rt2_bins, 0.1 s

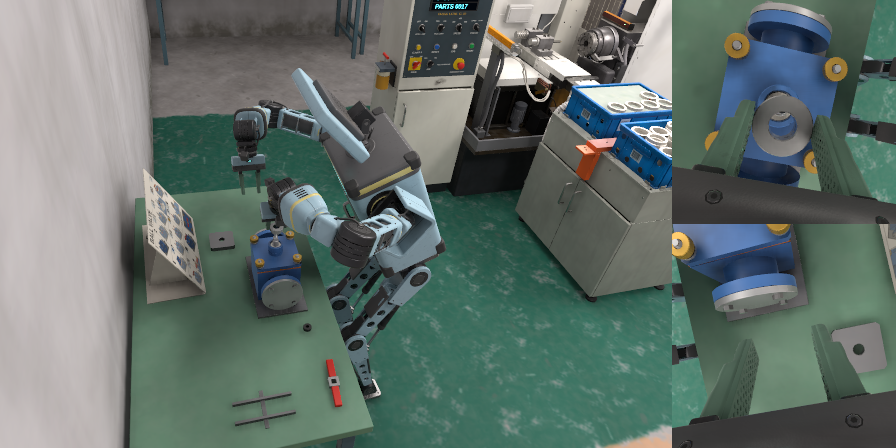R 443 -115 271, 0 41 -91, 100 -1 -1, 43. L 394 99 282, 0 -41 -91, -100 1 -1, 45. Base. Camera 651 1382 1357, -26 -73 -63, -96 28 8

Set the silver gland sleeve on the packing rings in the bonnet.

0 128 128 128 128 128 128 156 128 124 121 128 128 128 174 128 128 128
